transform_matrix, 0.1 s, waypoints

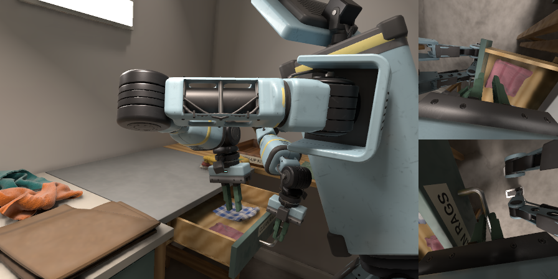R 191 -10 732, 13 1 -99, -99 -3 -13, 11. L 277 155 864, -23 -2 -97, 97 3 -23, 19. Base. Camera -58 793 1192, 55 -81 -19, -82 -57 7
right matrix: 0.031 -0.991 0.133 0.191 -0.999 -0.030 0.011 -0.010 -0.006 -0.133 -0.991 0.732; gripper: 0.011
left matrix: -0.035 0.973 -0.230 0.277 0.999 0.030 -0.025 0.155 -0.017 -0.230 -0.973 0.864; gripper: 0.019
base: 0.000 0.000 0.000

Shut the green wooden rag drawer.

right matrix: 0.006 -0.980 0.201 0.214 -1.000 -0.004 0.006 -0.009 -0.005 -0.201 -0.980 0.731; gripper: 0.007
left matrix: -0.037 0.973 -0.229 0.278 0.999 0.032 -0.029 0.155 -0.020 -0.230 -0.973 0.864
base: 0.001 0.000 0.000
